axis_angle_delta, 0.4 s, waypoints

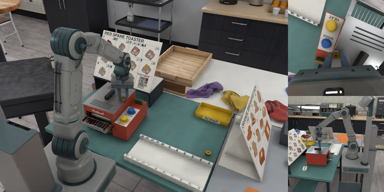R 461 -19 186, -1 0 -100, -38 92 0, 25. Base. Camera -420 -522 913, 75 33 -58, 40 -92 0

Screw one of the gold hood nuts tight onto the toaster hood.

position: 0.0 0.1 0.0; rotation: 0.01 0.00 1.00 5.5; gripper: 0.0
base: 0.0 0.0 0.0
